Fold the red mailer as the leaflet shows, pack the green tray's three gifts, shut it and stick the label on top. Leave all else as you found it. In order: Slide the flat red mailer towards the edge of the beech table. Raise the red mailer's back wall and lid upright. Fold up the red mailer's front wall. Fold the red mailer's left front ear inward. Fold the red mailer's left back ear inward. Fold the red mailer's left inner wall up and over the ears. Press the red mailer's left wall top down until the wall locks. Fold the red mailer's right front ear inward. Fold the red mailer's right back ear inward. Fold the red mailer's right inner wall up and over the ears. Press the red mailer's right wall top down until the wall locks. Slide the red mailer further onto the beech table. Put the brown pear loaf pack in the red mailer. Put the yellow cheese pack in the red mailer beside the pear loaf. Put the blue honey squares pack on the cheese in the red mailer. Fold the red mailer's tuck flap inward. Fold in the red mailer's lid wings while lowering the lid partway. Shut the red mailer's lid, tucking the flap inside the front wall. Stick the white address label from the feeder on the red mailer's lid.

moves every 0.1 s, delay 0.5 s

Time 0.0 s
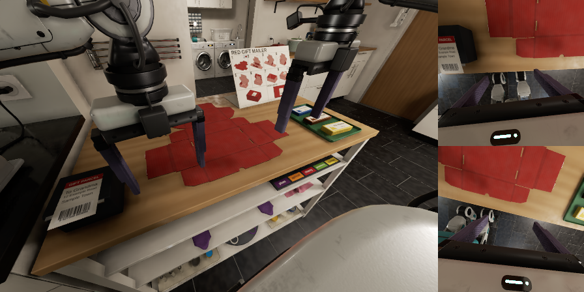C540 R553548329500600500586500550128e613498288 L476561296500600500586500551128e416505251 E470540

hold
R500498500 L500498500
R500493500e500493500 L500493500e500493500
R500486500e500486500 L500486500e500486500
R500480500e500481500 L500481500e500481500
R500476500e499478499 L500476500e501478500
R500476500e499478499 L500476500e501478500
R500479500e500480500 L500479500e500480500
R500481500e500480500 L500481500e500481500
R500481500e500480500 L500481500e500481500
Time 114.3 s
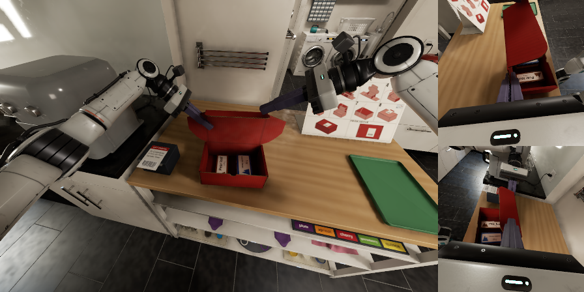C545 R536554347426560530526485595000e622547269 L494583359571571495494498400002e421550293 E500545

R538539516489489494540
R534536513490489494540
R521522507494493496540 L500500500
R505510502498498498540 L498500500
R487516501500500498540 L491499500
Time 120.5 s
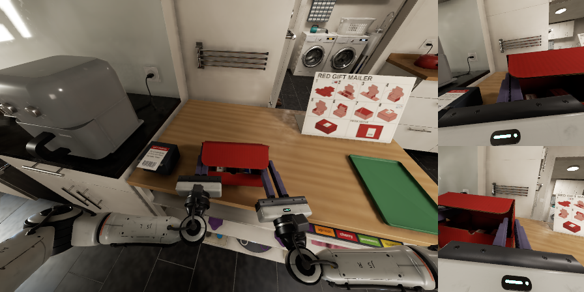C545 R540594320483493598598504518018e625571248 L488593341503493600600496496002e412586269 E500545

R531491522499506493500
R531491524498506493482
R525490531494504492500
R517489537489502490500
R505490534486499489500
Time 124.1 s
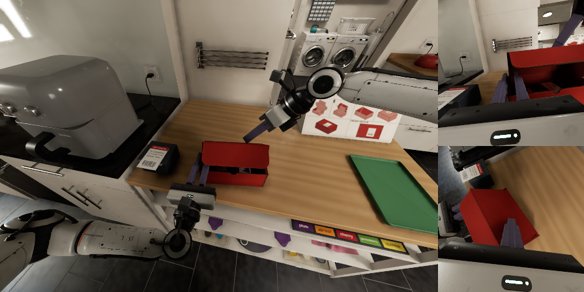C545 R525584342451584524567518572000e615526277 L488594328522494597597496478018e397580263 E500545

L541504488488505508500e521507521
L550505486485506509500e532508530
L552505487485507509500e538506533
L551502487484507509500e543501535
L550499486482508510500e546494537
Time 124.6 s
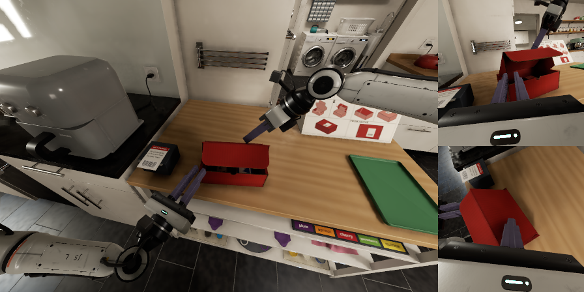C545 R525584342451584524567518572000e615526277 L488595318547496588588496453018e386572259 E500545

L545491483481509511500e546482538
L538483481480509510500e543473535
L525481483483508509500
L512482488487507507500
L502481494489506506500
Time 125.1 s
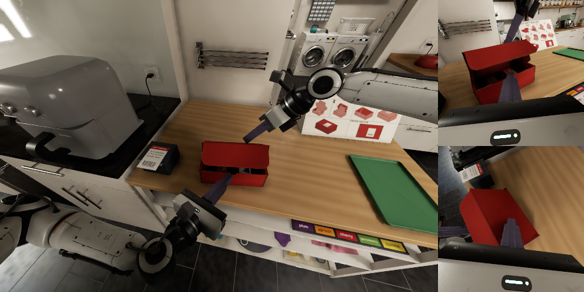C545 R525584342451584524567518572000e615526277 L515596310555528578583495444000e408574277 E500545

L495481500490505506500
L487481510491505507500
L481481519491505507500
L478485525492505506500
L479491526495504505500
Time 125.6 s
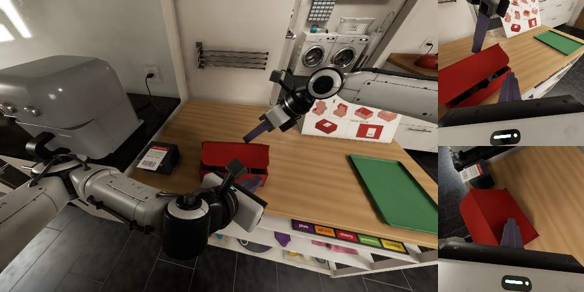C545 R525584342451584524567518572000e615526277 L530586303558558557575490434000e421559291 E500545

L487496517497502503500
L495501506
L500513504
L501525507e498510497
L501527513
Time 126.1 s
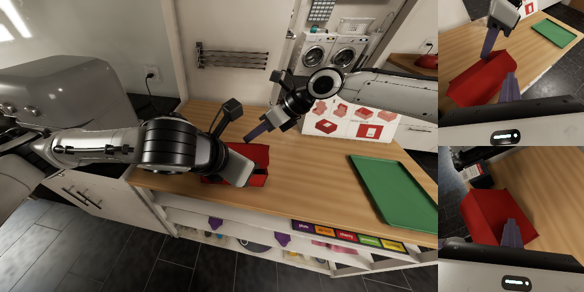C545 R525584342451584524567518572000e615526277 L521576312555573541570488429000e411546290 E500545

L501525516
R501501501 L501521519
R501503500 L500518518
R500507496 L500518509
R499511491 L499519500
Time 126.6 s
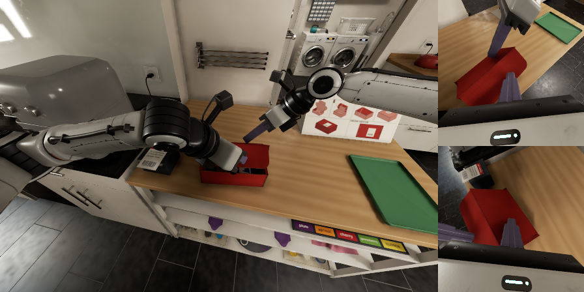C545 R525584342451584524567518572000e615526277 L519583317554575539569488428000e409549289 E500545

R499514489 L499517493
R500515489 L499514490
R500510492499499500500 L499507493
R500506496
hold
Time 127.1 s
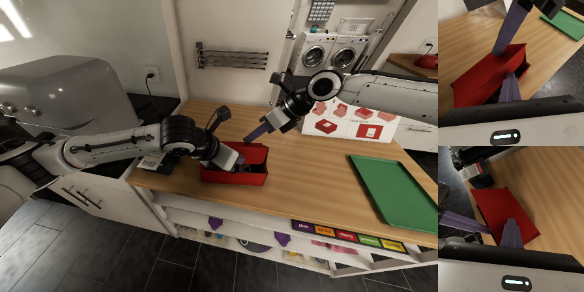C545 R525586340451584524567518572000e616527277 L520593324554574539569488428000e409555288 E500545

hold
R500504501 L491492488
R500505503 L484487476
R500510500 L488491482
R500516495 L494499494502501500500
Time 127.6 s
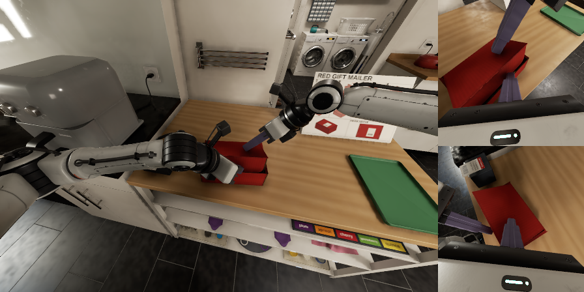C545 R524590337451584524566518573000e617529276 L519598320554575539569488428000e409558286 E500545

R500520494 L484514499512506500500
R500520495 L469526498524512501534e455514461
R500517497 L458527498529514501500e446511446
R501513498 L453522499530512503500e447506438
R501508498 L449517499529509506500e456499438
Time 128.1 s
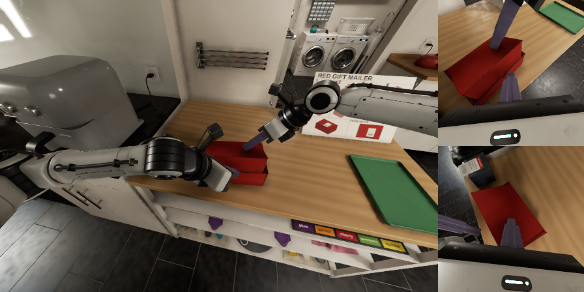C545 R524592338451584523566518573000e617530276 L515595313554574540569488428000e404557284 E500545

L448513499528506509500
R500493499 L446509500527503513500
R501481500 L445506500526500516500
R508471501 L446502500525497518500
R518468499e510486488 L447498501524495521500
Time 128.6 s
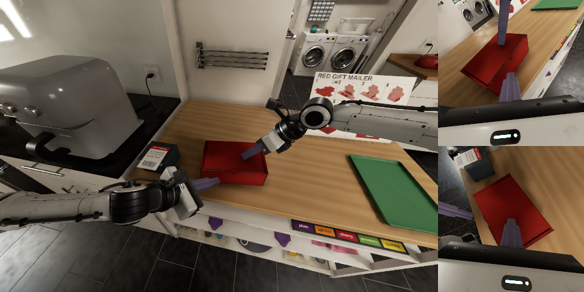C545 R524601336451584524566518573000e617533276 L494607312561553558553527420016e378561255 E500545

R524468499 L448493503523493523500
R525468499 L449489506521491524500
R517478499 L449483512519490526500
R507491500 L449478518516490526500
L464483515511493518500
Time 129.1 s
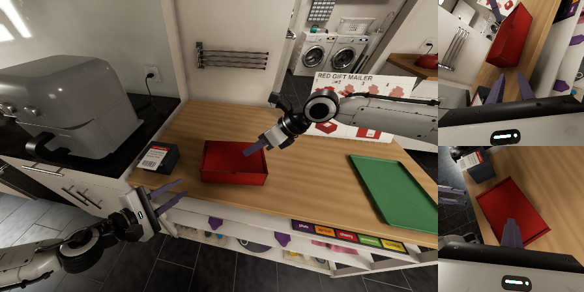C545 R527592336451584523566518573000e620529273 L464611312549536579535575444034e367554231 E500545

L486493507505496508500
hold
hold
L501504513499501499500
L502506524
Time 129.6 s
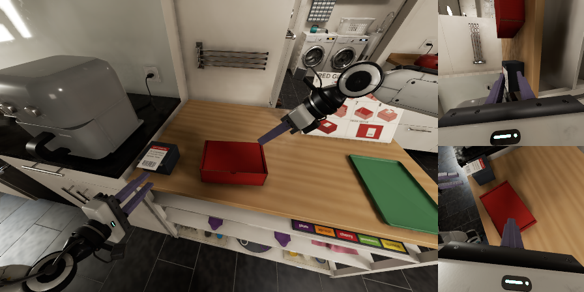C545 R536580335451584523566519573000e623526268 L436603317521522595499597478034e365546226 E500545

L504505524
L504504517500500500466
L502502509
L500501503
hold
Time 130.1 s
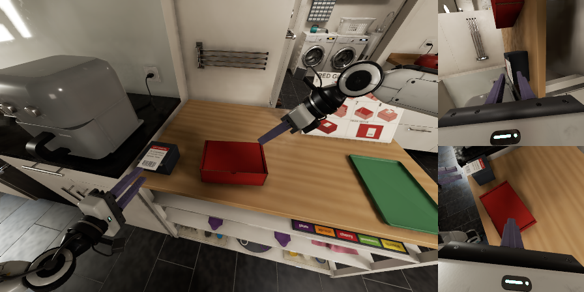C545 R536580335451584523566519573000e623526268 L435603322519521596496598479034e366549228 E500545

hold
L500506499
hold
hold
L500505499
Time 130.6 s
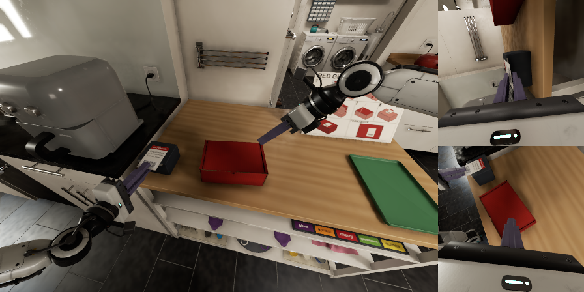C545 R536580335451584523566518573000e623526268 L436603329519520596496598481000e367552231 E500545

L500501499
L500495498499500500500
L500485497503500499500
L500476496507500499500
L499467495510500498500
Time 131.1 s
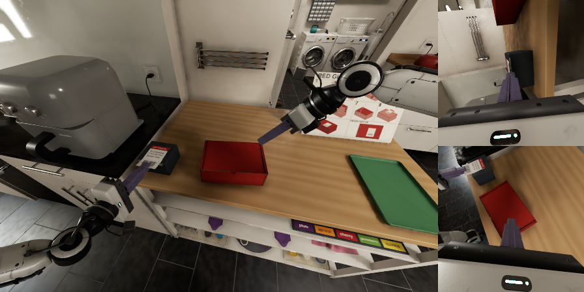C545 R536580335451584523566519573000e623526268 L436603328519519596496598481000e367552231 E500545

R499500501500498499526 L499464496511500498500
R496500502502488497500 L499477498507500498500
R492499504504477495500 L504493499503500499500
R491499505505472494500 L527500501503500500500e509525519
R492499505505471493500 L552502502505499501500e520550535
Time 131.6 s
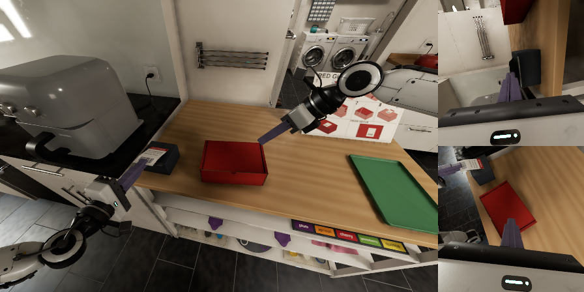C545 R536580335451584523566519573000e623526268 L436593327519510598498599490000e366549229 E500545

R493499504505471493500 L563500502505498501500
R493499504506471494500e479496518 L564500501503498500500
R494499504507471494500e479496517 L563498500501497500500
R495499505507471493500e478497516 L563497500500497500500
R495500506507471493500e476497516 L563496502498497500500
